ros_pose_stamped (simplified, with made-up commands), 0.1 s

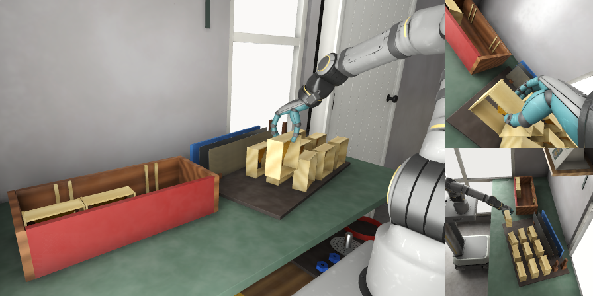R 481 -199 217, 1 0 -100, 98 19 1, 38, tips 13 13 104, 20 64 106, 6 64 105. Base. Camera -30 439 428, 74 -60 -30, -62 -78 2
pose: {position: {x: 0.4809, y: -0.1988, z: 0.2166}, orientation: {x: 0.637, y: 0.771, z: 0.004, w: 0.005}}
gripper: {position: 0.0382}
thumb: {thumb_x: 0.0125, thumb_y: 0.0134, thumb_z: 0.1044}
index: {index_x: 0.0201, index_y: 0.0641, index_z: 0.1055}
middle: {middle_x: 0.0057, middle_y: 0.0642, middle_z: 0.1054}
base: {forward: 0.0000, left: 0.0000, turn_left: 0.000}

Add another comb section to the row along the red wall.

pose: {position: {x: 0.5001, y: -0.1481, z: 0.2405}, orientation: {x: 0.647, y: 0.763, z: 0.004, w: 0.005}}
gripper: {position: 0.0232}
thumb: {thumb_x: 0.0128, thumb_y: 0.0203, thumb_z: 0.1036}
index: {index_x: 0.0201, index_y: 0.0608, index_z: 0.1047}
middle: {middle_x: 0.0055, middle_y: 0.0605, middle_z: 0.1047}
base: {forward: 0.0000, left: 0.0002, turn_left: 0.000}
